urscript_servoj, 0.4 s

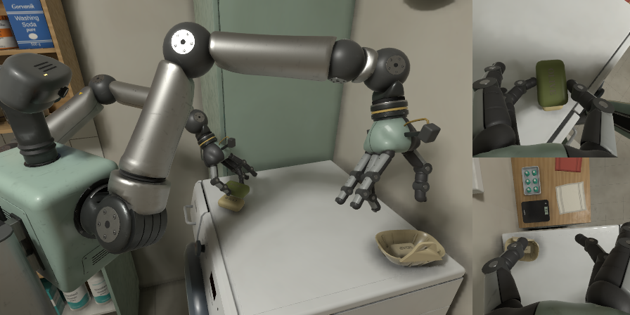R joints 152 3 113 87 4 71 -14, 324 -681 245, -30 -29 -91, -70 71 0, 79, tips 0 -49 145, 23 103 129, 0 48 147, -23 102 130. L joints 116 3 -99 95 -37 23 -168, 430 -257 84, -9 -63 -78, -99 14 -1, 47, tips 0 34 145, 23 -79 145, 0 -30 146, -23 -84 143. Torso joints 854. Camera -184 -647 550, 76 47 -45, 51 -86 -3
servoj([2.6525, 0.0500, 1.9775, 1.5198, 0.0616, 1.2314, -0.2391]) # right
rq_move(95) # right
set_thumb([0.000, -0.049, 0.145]) # right
set_index([0.023, 0.103, 0.129]) # right
set_middle([0.000, 0.048, 0.147]) # right
set_ring([-0.023, 0.102, 0.130]) # right
servoj([2.0273, 0.0558, -1.7271, 1.6627, -0.6468, 0.3943, -2.9306]) # left
rq_move(161) # left
set_thumb([0.000, 0.034, 0.145]) # left
set_index([0.023, -0.079, 0.145]) # left
set_middle([0.000, -0.030, 0.146]) # left
set_ring([-0.023, -0.084, 0.143]) # left
set_torso([0.854])

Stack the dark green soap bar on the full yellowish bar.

servoj([2.6515, 0.0536, 1.9771, 1.5156, 0.0618, 1.2323, -0.2397]) # right
rq_move(96) # right
set_middle([0.000, 0.047, 0.147]) # right
set_ring([-0.023, 0.102, 0.129]) # right
servoj([2.0180, 0.1020, -1.7786, 1.7352, -0.6011, 0.3504, -2.9239]) # left
rq_move(191) # left
set_thumb([0.000, 0.014, 0.139]) # left
set_middle([0.000, -0.001, 0.136]) # left
set_ring([-0.023, -0.089, 0.139]) # left
